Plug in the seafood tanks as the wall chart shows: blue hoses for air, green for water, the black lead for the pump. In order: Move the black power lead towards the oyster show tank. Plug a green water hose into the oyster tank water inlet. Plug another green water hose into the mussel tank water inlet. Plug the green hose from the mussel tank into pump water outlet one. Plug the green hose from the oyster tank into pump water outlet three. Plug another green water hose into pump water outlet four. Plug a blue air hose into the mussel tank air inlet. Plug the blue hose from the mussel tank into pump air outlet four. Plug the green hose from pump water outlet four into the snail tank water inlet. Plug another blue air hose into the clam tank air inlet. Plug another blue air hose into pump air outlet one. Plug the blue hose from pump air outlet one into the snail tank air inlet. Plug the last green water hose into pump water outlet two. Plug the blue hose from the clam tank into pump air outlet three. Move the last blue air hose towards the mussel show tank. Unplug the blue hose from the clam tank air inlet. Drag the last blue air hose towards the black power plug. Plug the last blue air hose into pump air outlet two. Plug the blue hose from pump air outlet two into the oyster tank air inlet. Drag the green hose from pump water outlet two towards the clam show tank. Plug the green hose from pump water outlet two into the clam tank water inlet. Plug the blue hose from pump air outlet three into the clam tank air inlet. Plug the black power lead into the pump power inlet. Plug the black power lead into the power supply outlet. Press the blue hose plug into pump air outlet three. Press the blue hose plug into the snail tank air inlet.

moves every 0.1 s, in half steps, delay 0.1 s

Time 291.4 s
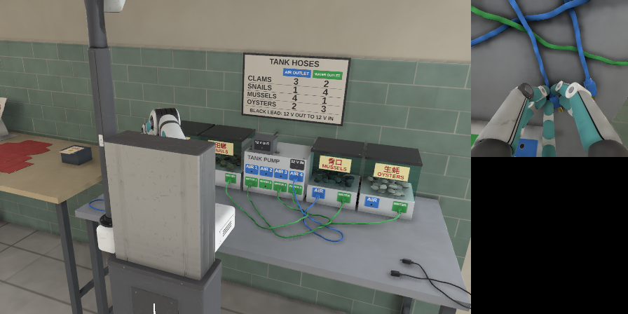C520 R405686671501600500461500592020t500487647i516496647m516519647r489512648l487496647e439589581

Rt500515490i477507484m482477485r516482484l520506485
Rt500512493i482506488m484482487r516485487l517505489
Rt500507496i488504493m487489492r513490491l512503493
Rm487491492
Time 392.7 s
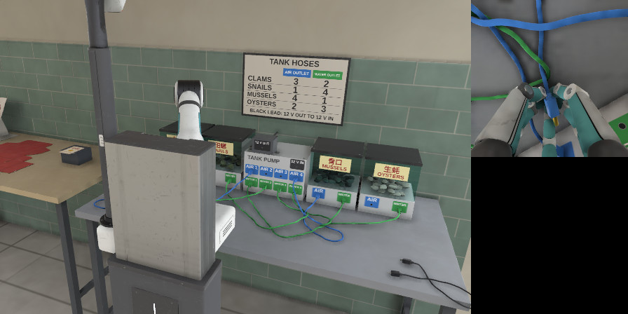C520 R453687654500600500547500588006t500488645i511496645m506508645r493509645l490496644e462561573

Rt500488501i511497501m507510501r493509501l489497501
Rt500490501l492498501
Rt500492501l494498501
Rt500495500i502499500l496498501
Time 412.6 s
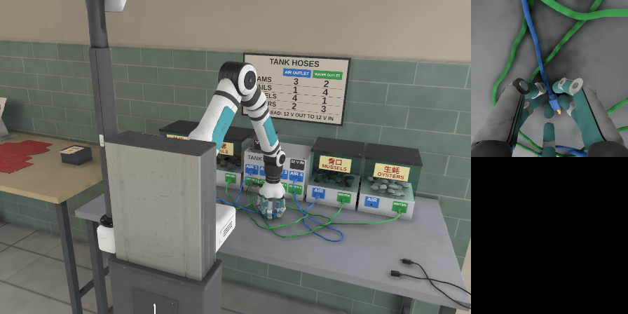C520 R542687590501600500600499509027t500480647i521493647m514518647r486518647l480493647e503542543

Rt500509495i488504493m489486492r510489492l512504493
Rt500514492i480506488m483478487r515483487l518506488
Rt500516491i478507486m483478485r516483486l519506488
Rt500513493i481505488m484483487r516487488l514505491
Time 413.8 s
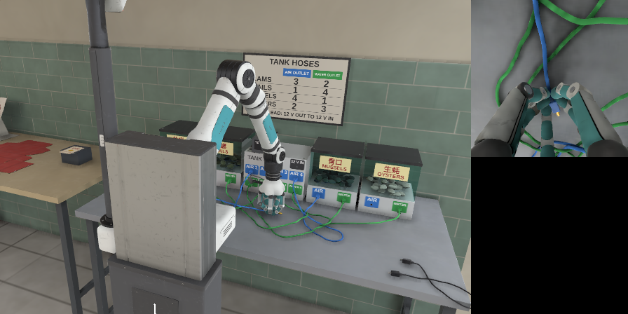C520 R542683591500600500599500515011t500489644i513498644m512511646r488507644l494497641e502541541

R510454535505436497500
R512456542508424494500
R513456547509418492500
R513458547511416491500
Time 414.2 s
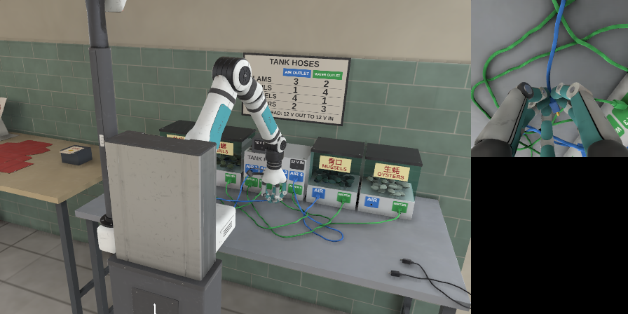C520 R544674598502600504584496554011t500489644i513498644m512511646r488507644l494497641e499539539

R513460547510416488500
R514466546510422485500
R516476547510430485500
R515490544507446488500
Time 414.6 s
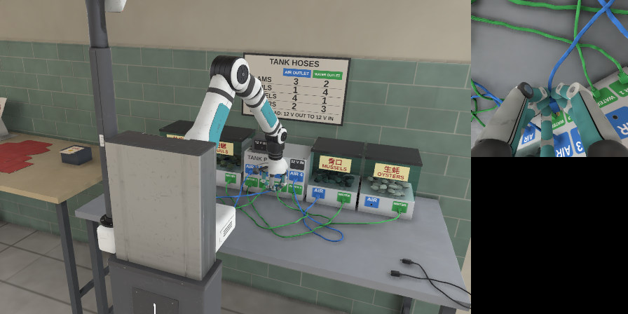C520 R548665610506599515530484594011t500489644i513498644m512511646r488507644l494497641e497538538

R517502543506464490500
R513506532505482494500
R509504518
R505500507503500500500
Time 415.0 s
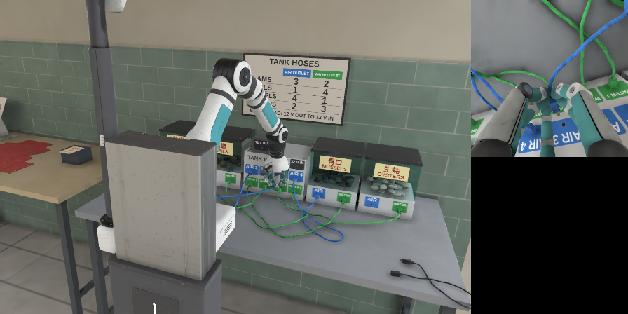C520 R551666619508598520507480598011t500489644i513498644m512511646r488507644l494497641e499540542

R502500501
hold
hold
R506488515500498500500
R513480532501496498500
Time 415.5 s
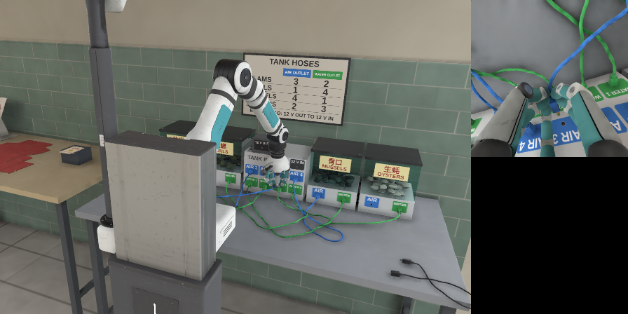C520 R551666620508597521507479597011t500489644i513498644m512511646r488507644l494497641e500541542

R513486532
R508496522500498500500
R505500512
R505500509
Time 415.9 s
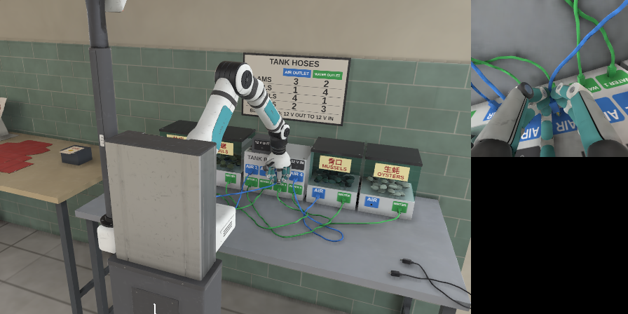C520 R553664626508597521505479598011t500489644i513498644m512511646r488507644l494497641e501543545

R505496507504500498500
R503492505507500495500
R503490505511500496500
R503490505514500496500
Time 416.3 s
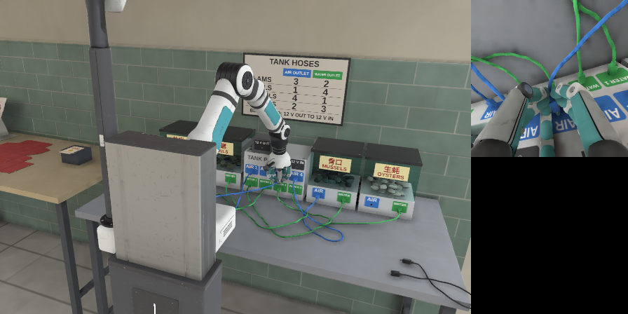C520 R554664627508597522505477597011t500489645i513498644m512510646r488507644l494497641e501543546

R505490507515500494500r516489489
R504490508514500493500
R505490509509500495500
hold
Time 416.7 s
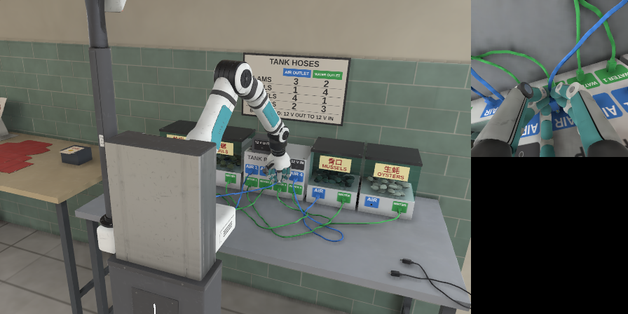C520 R554664627512595530504469595011t500488645i513497644m513509646r488506644l494496641e500541543

hold
R503490505i482505488
R501490498
R497492487501500498500
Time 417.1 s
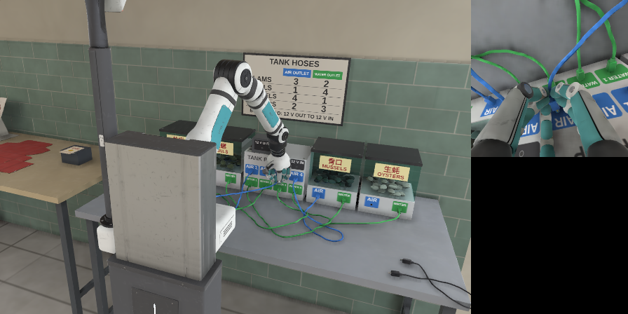C520 R554664627512594531503468595011t500488645i513497644m513509646r488506644l494496641e500541543

R492498475496500502500
R489504467489500504500
R490506468485500506500
R492506475488500505500
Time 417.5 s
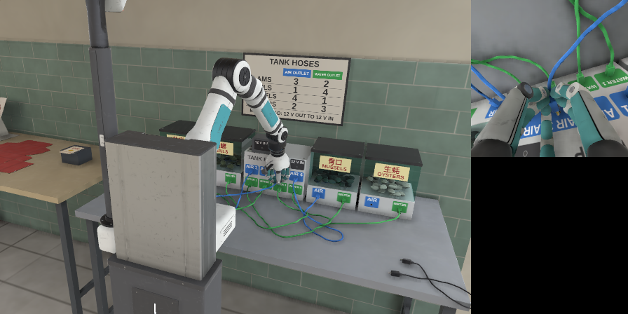C520 R552664623511595528504471596011t500488645i513497644m512510646r488506644l494496641e499540541

R496504483492500504500
R498502490
R498500496497500500500
hold
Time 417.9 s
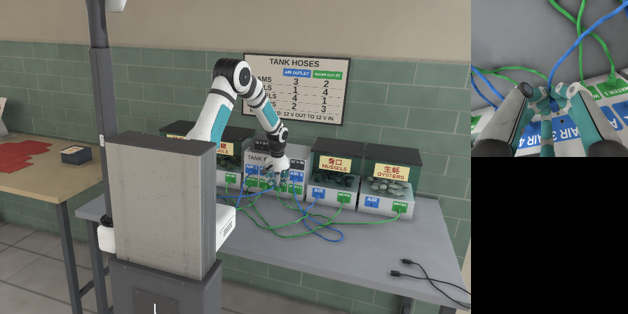C520 R551665619508597522505478597011t500488645i513497644m512510646r488506644l494497641e499540541

hold
R507496519502502501500
R513494537504504501500
R513498534
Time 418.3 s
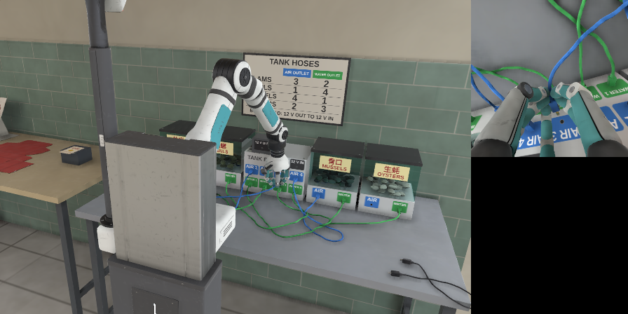C520 R551665621508597521505478597011t500488645i513497644m512510646r488506644l494497641e499541543

R508500522
R504502514
R505500509503500500500
R503494505504500498500
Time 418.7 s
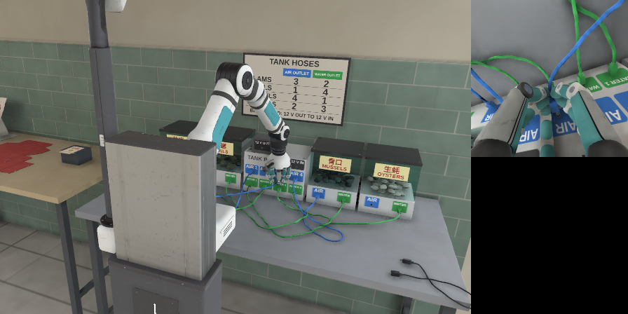C520 R553665627508597522507477597011t500488645i513497644m512510646r488506644l494497641e501543546

R503488503507500498500r516489488
R502484501511500496500
R503482503514500496500
R505484504515498494500
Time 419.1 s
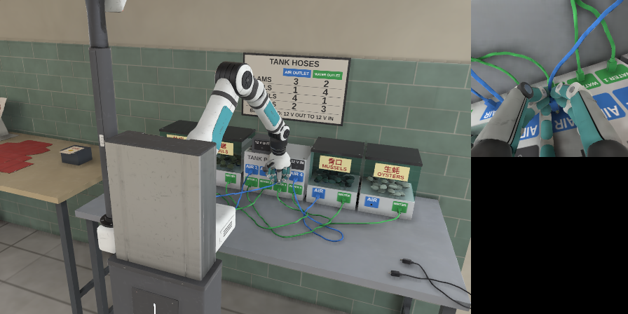C520 R554664628510596526507473596011t500488645i513497644m512510646r488506644l494496641e501542545

R503490505514500493500
R503490505509500495500
hold
hold
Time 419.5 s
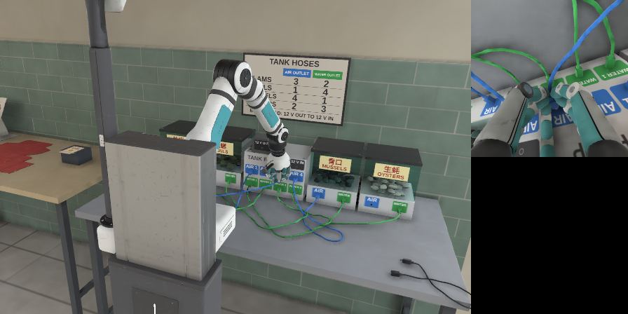C520 R554663628512594533505466594011t500488645i513497644m512510646r488506644l494496641e500541543

hold
R503490505514500496500
R503488505521500494500
R503488505516500493500
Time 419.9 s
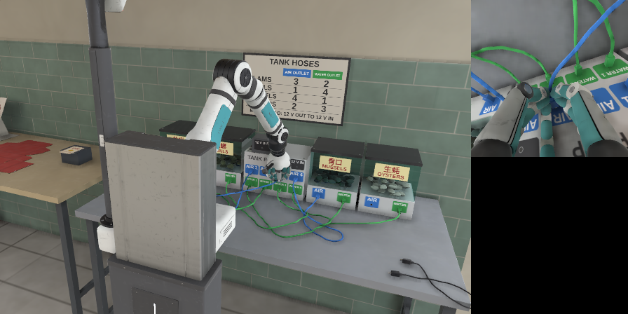C520 R554663629513592537505463593011t500488645i513497644m512510646r488506644l494496641e499540542

R505488509512502495500
R507488516m483485486
R510488522505500497500
R511490527
